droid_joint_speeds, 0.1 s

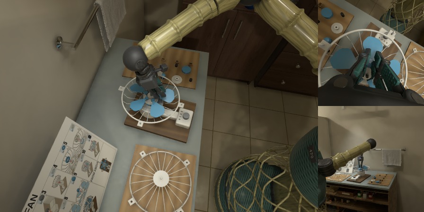R joints 113 32 56 84 -55 -93 -149, 770 -201 172, -39 -7 -92, -18 98 0, 13. Torso joints 607. Base. Camera 721 311 939, 5 -50 -86, -99 -16 4

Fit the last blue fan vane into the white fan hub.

[0.00, -0.01, 0.01, 0.00, 0.00, 0.01, 0.00, 0.79, 0.001, 0.000, 0.000, 0.00]
